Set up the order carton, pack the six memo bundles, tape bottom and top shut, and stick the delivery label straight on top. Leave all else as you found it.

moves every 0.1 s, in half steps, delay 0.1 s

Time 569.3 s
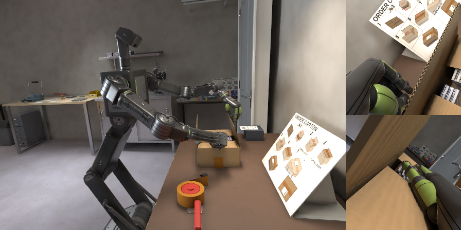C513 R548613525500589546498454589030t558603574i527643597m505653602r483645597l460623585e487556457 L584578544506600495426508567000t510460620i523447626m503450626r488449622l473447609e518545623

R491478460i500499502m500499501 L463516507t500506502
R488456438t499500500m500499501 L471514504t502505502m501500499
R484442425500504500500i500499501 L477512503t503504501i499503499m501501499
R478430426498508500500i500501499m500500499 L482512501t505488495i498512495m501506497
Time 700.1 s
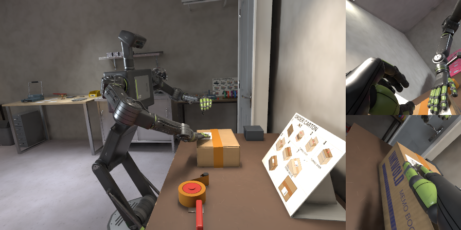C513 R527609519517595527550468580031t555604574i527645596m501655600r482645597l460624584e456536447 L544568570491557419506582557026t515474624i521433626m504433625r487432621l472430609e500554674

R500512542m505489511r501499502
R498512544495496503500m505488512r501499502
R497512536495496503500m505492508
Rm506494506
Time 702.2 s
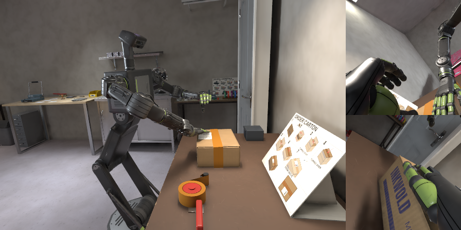C513 R528606533517595528550468581027t555604574i527642598m506649607r483644599l460624584e466530452 L545561577491557419506582557067t515494625i521410627m504414626r487413623l471409609e498547679

R492442442i499501498m498506494r500499500 L498472516i500494498r500491499l501494497
R492440430498500502500i500502498m499506494r499503496e456460470
R490440426497500504500i500502497m499503496e453456471
R490438424497500504500i500501498 Lr500499500
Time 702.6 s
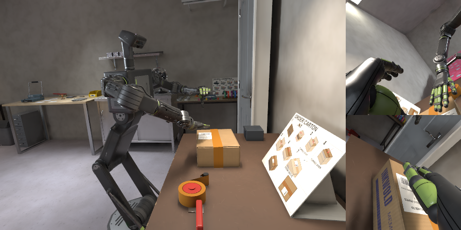C513 R527593522516595526549470582029t555604574i527642599m505652603r483640603l460624584e458521446 L545553583491557419506582557096t515512623i521395624m504394626r487394622l472396603e497541682

R490438424i500502498m500502498
R490436426498500502500i500501498m500503497
R488436424496500501500
R491438422496500501500m500502497e457472488
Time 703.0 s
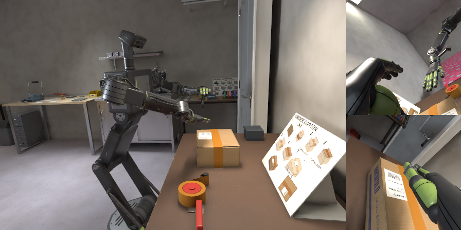C513 R525582507515596524550471582029t555604574i526642599m504652604r483642602l460624584e446514440 L545553583491557418506582557096t515512623i521394624m504394626r487393622l472396602e497541682

R491438422497500504500m500501499e461476491
R490438424497500504500m500499500e467478493
R490438426m500499501e474478496
R492452442498500502500e482488498
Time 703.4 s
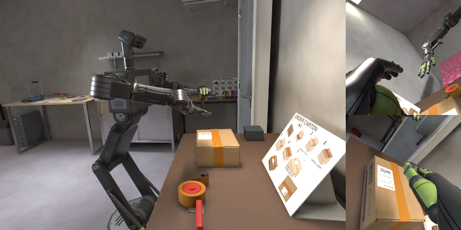C513 R523566488513597522550474583030t555604574i526641600m504655601r483642602l460624584e437509438 L545553583491557419506582557096t515512623i521394624m504394626r487393622l472396602e497541682

R494478473
R499494496
R500500502
hold
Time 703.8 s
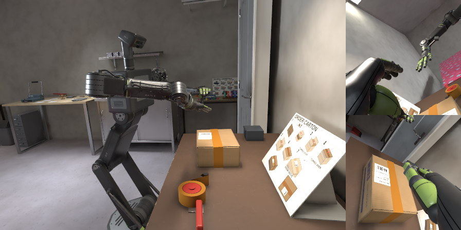C513 R522560480513597521550475583029t555604574i526641600m504654601r483642602l460624584e434507437 L545553582491557419506582557096t515512623i521394624m504394626r487393622l472396602e497541682

hold
hold
hold
hold
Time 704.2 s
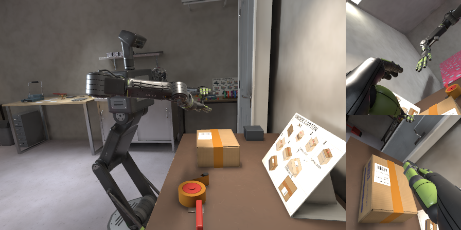C513 R522560481512597521550476583029t555604574i526641600m504654601r483642602l460624584e434507437 L545553583491557419506582557096t515512623i521394624m504394626r487393622l472396602e497541682

hold
hold
hold
hold
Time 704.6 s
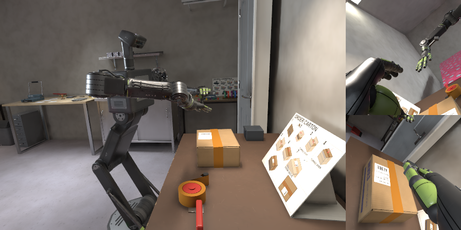C513 R522560481512597521550476583029t555604574i526641600m504654601r483642602l460624584e434507437 L545553583491557419506582557096t515512623i521394624m504394626r487393622l472396602e497541682

hold
hold
hold
hold
hold
hold
hold
hold
hold
hold
hold
hold
hold
hold
hold
hold
hold
hold
hold
hold
hold
hold
hold
hold
hold
hold
hold
hold
hold
Rr500499500
Rr500503496
hold
hold
hold
hold
hold
hold
hold
hold
hold
hold
hold
hold
hold
hold
hold
hold
hold
hold
hold
hold
Rr500499500
Rr499503496
hold
hold
Rr500504495
hold
hold
hold
hold
hold
hold
hold
hold
hold
Rr500499500
Rr500503496
hold
hold
hold
hold
hold
hold
Ri500502497
hold
hold
hold
hold
Ri501502497
hold
hold
hold
Ri500503497
hold
Ri500503496
Ri500502497
Ri500501499
Ri500499500
Ri500499501r500499500
Rr499503496
hold
hold
hold
Rr500503496
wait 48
done
